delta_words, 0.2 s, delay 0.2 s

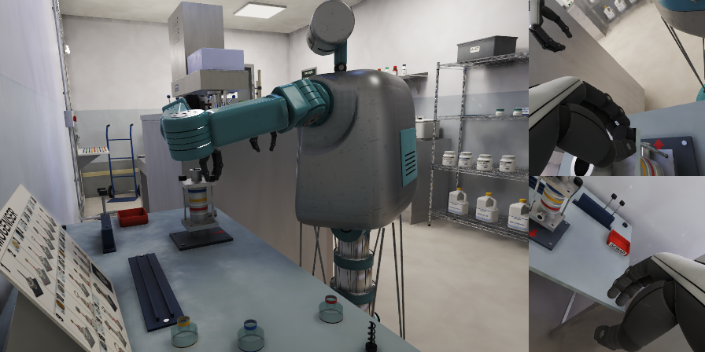R -3 135 1394, 0 100 0, -98 0 -18, 38, tips 14 20 124, 24 73 125, 7 73 125. L -172 185 1061, 0 100 0, -52 0 -86, 16, tips 16 -32 124, 25 -63 125, 6 -63 125. Base. Camera 393, -1 18 98, 100 3 0

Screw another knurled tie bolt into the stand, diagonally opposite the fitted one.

R right 0t500500500m500500500 L up 1 away 1 cw 38 open 2t500501500i499498500m501498500 B500500500
